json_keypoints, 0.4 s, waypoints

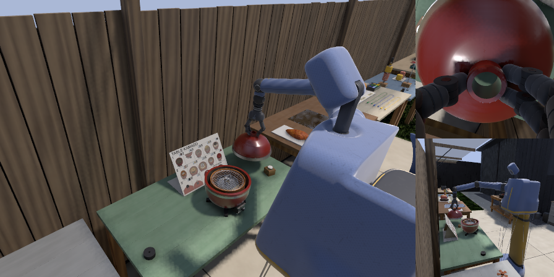R 821 -680 278, 1 0 -100, 94 34 1, 36, tips 0 -30 177, 15 30 179, -15 28 178. Base. Camera -162 720 1211, 62 -59 -51, -68 -74 3
{"arm": {"points": [820.0, -680.1, 397.7, 794.2, -689.2, 277.5, 847.3, -670.0, 277.9], "thumb": [0.0, -30.2, 176.7], "index": [15.2, 29.6, 178.9], "middle": [-15.2, 27.9, 178.2]}, "base": [0.0, 0.0, 0.000]}

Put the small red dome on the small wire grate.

{"arm": {"points": [742.3, -583.4, 485.3, 723.1, -589.8, 365.2, 762.6, -575.6, 365.5], "thumb": [0.0, -7.5, 168.6], "index": [15.2, 10.6, 172.9], "middle": [-15.2, 10.7, 172.6]}, "base": [0.1, 0.0, 0.000]}
